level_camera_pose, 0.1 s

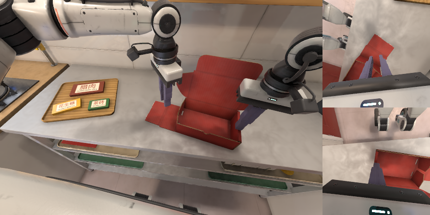R 270 357 222, 0 100 0, -94 0 35, 0. L 17 338 322, 4 100 0, -38 1 92, 24. Base. Head 12 50. Camera 436, 0 76 64, 100 0 0
R568589305500600500406500535000 L504584331504600500462501592024 B500500500 E500500

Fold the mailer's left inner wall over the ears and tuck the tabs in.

R568593306500600500406500535000 L496585334502600501429501571024
